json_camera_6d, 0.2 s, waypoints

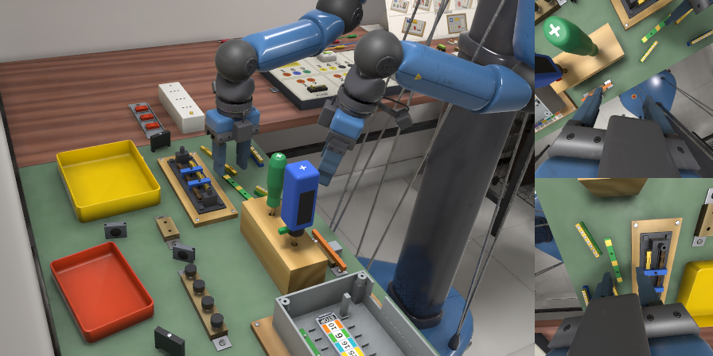R -74 -27 1111, -8 82 56, -83 26 -50, 42. L 106 -23 987, -30 75 59, 24 -54 81, 74. Base. Camera 684, 8 -82 -57
{"right": {"position": [-0.074, -0.027, 1.111], "rotation": [0.556, 0.508, -0.658, -0.827, 0.260, -0.498], "gripper": 0.042}, "left": {"position": [0.106, -0.023, 0.987], "rotation": [-0.925, -0.380, 0.019, 0.238, -0.539, 0.808], "gripper": 0.074}, "base": [0.000, 0.000, 0.000]}

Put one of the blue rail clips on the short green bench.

{"right": {"position": [-0.114, -0.022, 1.098], "rotation": [0.482, 0.530, -0.698, -0.873, 0.222, -0.434], "gripper": 0.057}, "left": {"position": [0.105, -0.023, 0.987], "rotation": [-0.925, -0.379, 0.020, 0.238, -0.540, 0.807], "gripper": 0.074}, "base": [0.000, 0.000, 0.000]}
